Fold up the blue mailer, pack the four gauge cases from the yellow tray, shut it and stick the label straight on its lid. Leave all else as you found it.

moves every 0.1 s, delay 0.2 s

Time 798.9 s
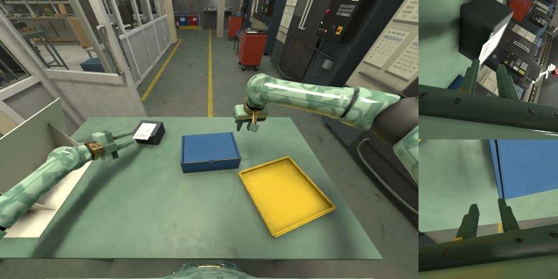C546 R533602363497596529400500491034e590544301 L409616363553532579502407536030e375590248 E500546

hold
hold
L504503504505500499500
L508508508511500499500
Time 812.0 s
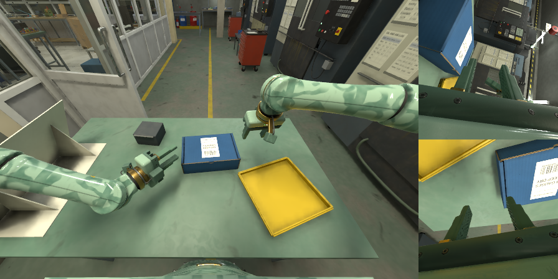C546 R538596346497596529401500489060e602538294 L466601331562513577503401514040e378547284 E500546

R500476500e499479497 L500476500e496484490
R500479500e499481497 L500480500e498484492
R500479499e499480497 L500480499e498484493
R500480500e499480497 L500479499e498484494
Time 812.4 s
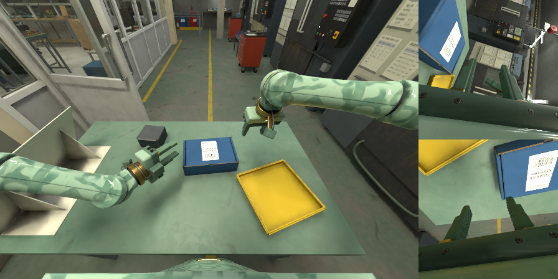C546 R538594349497596529401500489060e601537295 L466599334562513577503401513040e375549282 E500546

R500483500e499484498 L500483499e499486495
R500482500e499484498 L500483500e499486495
R500482500e499483498 L500482500e499485495
R500482499e499482498 L500481499e499485494
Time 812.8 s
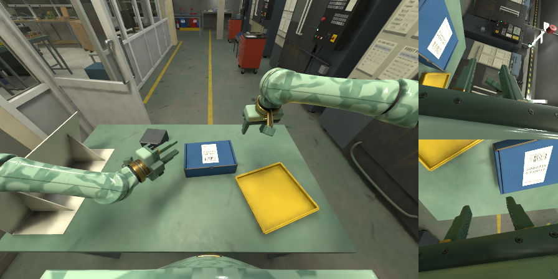C546 R538594351497596529401500489060e601537296 L466600336562513577503401513040e375551281 E500546

R500480499e499480498 L500480499e498484494
R500480500e499481498 L500480500e499484495
R500481500e499482498 L500481500e499485494
R500479500e499480498 L500478500e498484493
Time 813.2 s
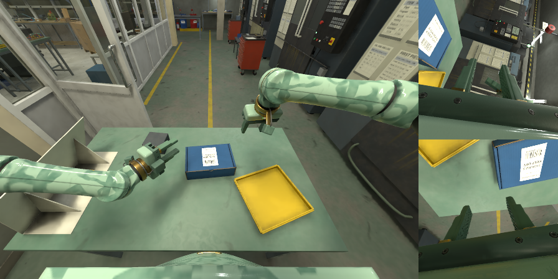C546 R538594352497596529401500489060e600537297 L466600338562513577503401513040e374552280 E500546

R500480499e499481498 L500480499e498485494
R500485499e499484499 L500486499e499489495
R500492500e499491499 L500492500e499495495
Le498500495
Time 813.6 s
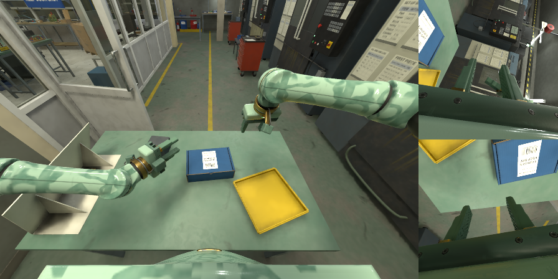C546 R538595354497596529401500489060e600539297 L467600339562513577503401513040e374556280 E500546

hold
hold
hold
hold
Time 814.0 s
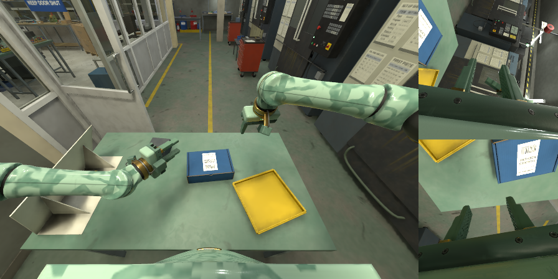C546 R538597354497596529401500489060e599541298 L466603340562513577503401514040e373559278 E500546

hold
L501499499499501499500
L505498499498503498500
L509497499497505498500
L513497498495507497500
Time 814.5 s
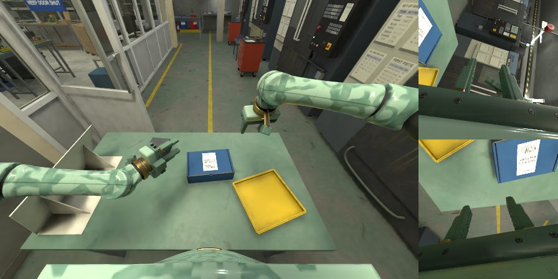C546 R538597354497596529401500489060e599541298 L467602339563513576503401514040e373558278 E500546

L516497496493508496500
L519496495492510496500e502499503
L521496494489512496500
L522497491486514496500
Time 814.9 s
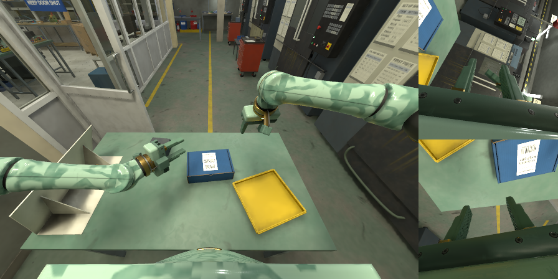C546 R538597354497596529401500489060e599541298 L474601338573516566500403524040e375557280 E500546

L521497490485514497500
L520498488483514499500
L517499486480514502500
L514501485478513505500
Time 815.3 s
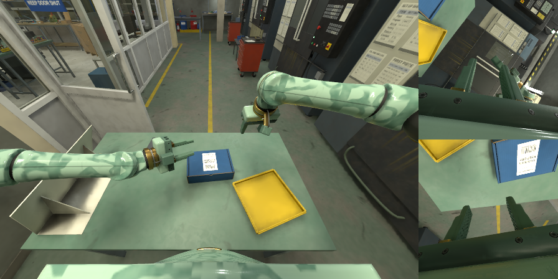C546 R538597354497596529401500489060e599541298 L483600334586526545503411546040e376556283 E500546

L509502485477511507500e506492509
L504502486476509510500e506494508
L498503486476507513500e508494509
L492502488477504516500e508492509
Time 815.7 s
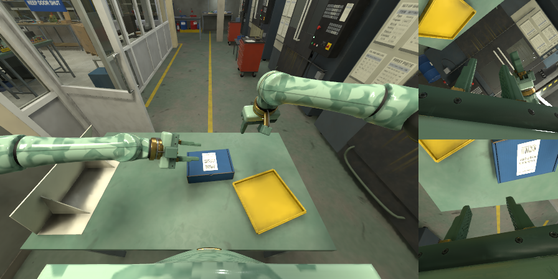C546 R538597354497596529401500489060e599541298 L487601328587546517521433571040e379553287 E500546

L487502490478502519500e509491510
L482501493480499521500e508490509
L478499496483496523500e507489508
L474496500486494524500e508491508
